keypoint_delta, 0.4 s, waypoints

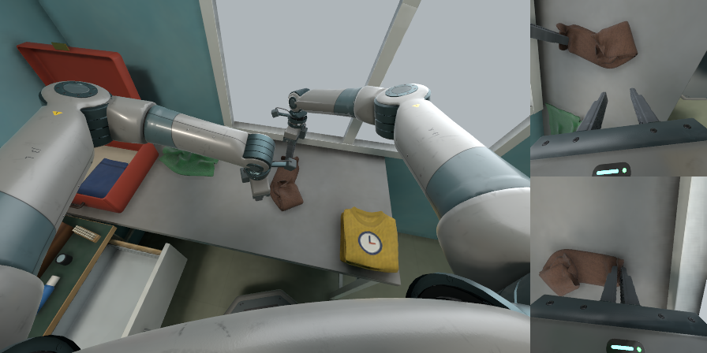R 101 715 586, -8 98 -19, 39 21 90, 8. L -26 620 378, -4 97 23, 18 23 -96, 53. Base. Head -8 55. Camera 937, 0 82 57, 100 0 0

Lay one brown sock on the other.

R500500500501501503498499495 L402477436510490438508523452 B500500500 E499500
